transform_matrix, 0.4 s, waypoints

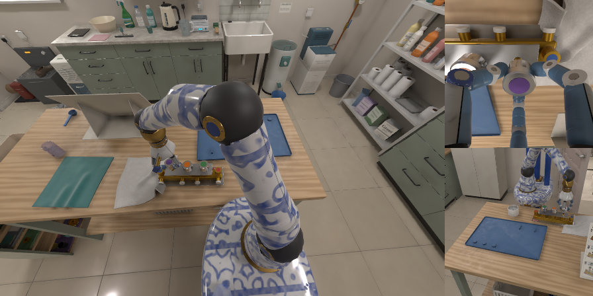R 370 343 1003, 0 1 -100, 54 84 1, 33, tips 0 -24 146, 22 13 146, -21 12 146. Base. Head -4 54. Camera 12 145 1589, 59 -4 -81, -7 -100 0
matrix: -0.842 0.539 -0.001 0.370 0.539 0.842 0.010 0.343 0.007 0.008 -1.000 1.003; gripper: 0.033; thumb: 0.000 -0.024 0.146; index: 0.022 0.013 0.146; middle: -0.021 0.012 0.146
base: 0.000 0.000 0.000
head: -0.070 0.943

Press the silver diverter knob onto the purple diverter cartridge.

matrix: -0.842 0.540 -0.003 0.370 0.540 0.842 0.008 0.343 0.007 0.005 -1.000 0.988; gripper: 0.018; thumb: 0.000 0.008 0.127; index: -0.016 -0.010 0.116; middle: 0.018 -0.011 0.115
base: 0.000 0.000 0.001
